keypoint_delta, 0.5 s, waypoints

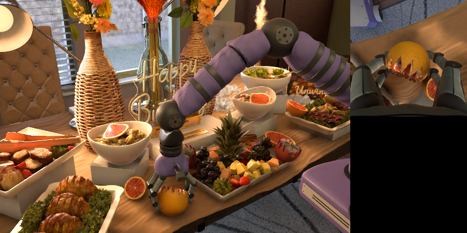R -14 586 794, 0 100 0, -94 0 -33, 73, tips 19 -46 147, 18 43 147, -18 41 147, -18 -46 147. Camera 627, 0 39 92, 100 1 0

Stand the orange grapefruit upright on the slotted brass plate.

R499485501486499494516499504t500517498i500477496m500476495r500523497
